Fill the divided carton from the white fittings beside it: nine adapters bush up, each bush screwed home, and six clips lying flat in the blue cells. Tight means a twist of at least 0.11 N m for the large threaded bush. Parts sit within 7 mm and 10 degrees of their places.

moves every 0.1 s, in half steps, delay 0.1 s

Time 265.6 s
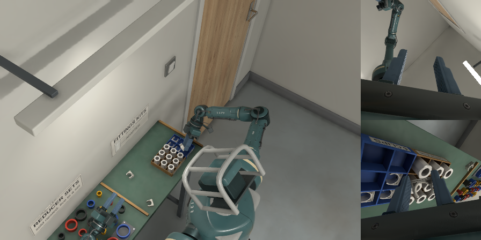C552 R535925532467580450498447415033e616852530 L459891447553466577444417502045e494922366

R497498499466584448500
R500500500464584449500
R501500502464584449500
R501500502466584448500
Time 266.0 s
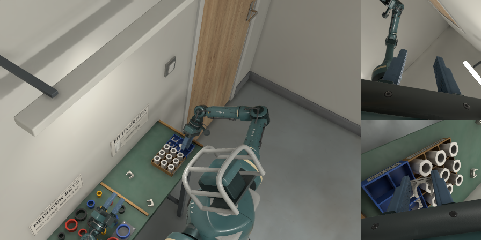C552 R535925532466580450432443454033e616851530 L459891447553466577444417502045e494922366

R500500500466584448500
R499500498464584449500e496492502 Le498500501
R500500500464584449500
R498500501464584449500
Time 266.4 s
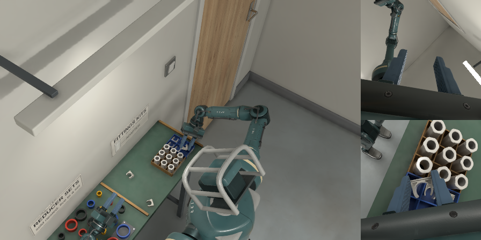C552 R534924532466580450406472520033e616850530 L459891447553466577444417502045e493922366

R500500500467578450500
R500500500479548468500
R500500500493516490500
R502500499499504498500
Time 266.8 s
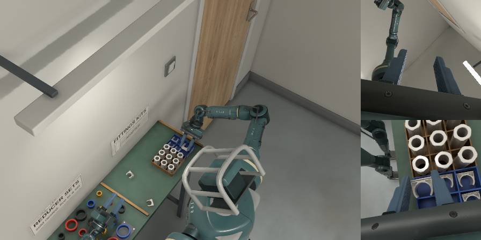C552 R534925532466580450417500556033e616850530 L459891447553466577444417502045e494922366

hold
R500500500
R498504501
R497518499
